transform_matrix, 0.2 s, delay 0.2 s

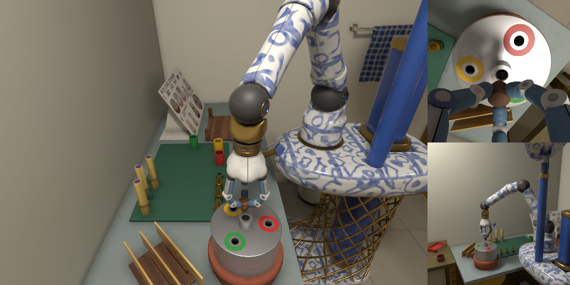R 359 356 254, 1 -1 -100, 0 100 -1, 20, tips 0 -16 146, 15 9 145, -17 11 146. Camera 396 782 692, 6 -84 -54, -100 -4 -5
matrix: -1.000 0.005 0.007 0.359 0.005 1.000 -0.014 0.356 -0.007 -0.013 -1.000 0.254; gripper: 0.020; thumb: 0.000 -0.016 0.146; index: 0.015 0.009 0.145; middle: -0.017 0.011 0.146

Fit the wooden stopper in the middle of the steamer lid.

matrix: -1.000 0.005 0.008 0.359 0.005 1.000 -0.008 0.359 -0.008 -0.008 -1.000 0.254; gripper: 0.005; thumb: 0.000 0.006 0.134; index: -0.011 -0.004 0.128; middle: 0.012 -0.009 0.125
